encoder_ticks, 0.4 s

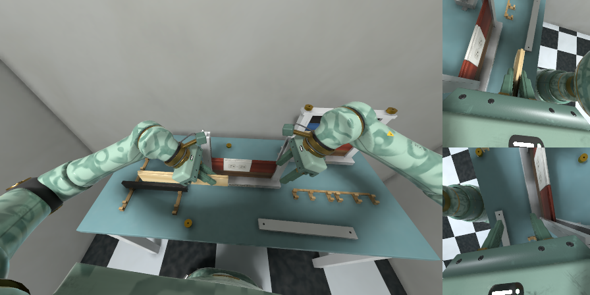R joints 65 48 -60 117 -128 104 -63, 421 -152 231, -1 36 -93, 100 4 1, 56. L joints 48 44 -52 126 -127 84 -46, 377 67 218, 3 -64 -77, -100 -5 1, 13. Torso joints 349. Base. Camera 141 10 624, 67 8 -74, 12 -99 0
2789,2599,1370,3377,593,3226,1335,56,2592,2549,1458,3478,602,3006,1526,13,349,0,0,2048

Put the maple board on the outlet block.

2519,2814,1503,3423,807,2966,1208,66,2744,2372,1426,3354,567,3098,1568,0,350,0,0,2048
